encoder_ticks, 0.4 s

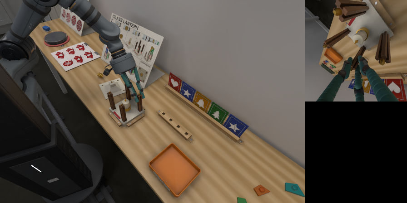R joints 32 73 38 103 -72 37 9, -65 -508 913, -54 -21 -81, 77 27 -58, 25. Torso joints 730. Base. Camera -571 -370 1490, 60 -25 -76, -36 -93 2
2407,2883,2479,3222,1229,2474,2146,25,730,0,0,2048

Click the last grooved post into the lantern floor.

2413,2875,2478,3223,1235,2479,2136,31,730,0,0,2048
